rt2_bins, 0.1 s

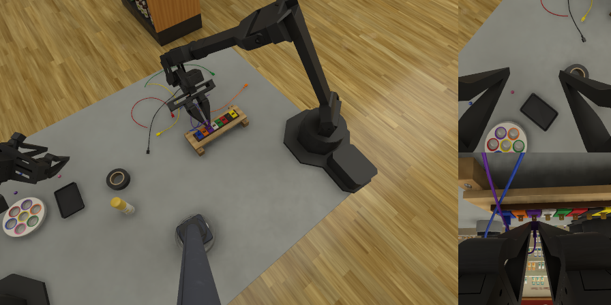R 261 -184 65, -82 -6 -56, 9 -100 -3, 9. L 336 207 128, 35 -44 -83, -80 -59 -2, 66. Camera -107 -33 647, 38 -24 -90, -53 -85 0

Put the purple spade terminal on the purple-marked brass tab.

0 128 128 127 128 128 128 255 128 128 128 128 128 128 0
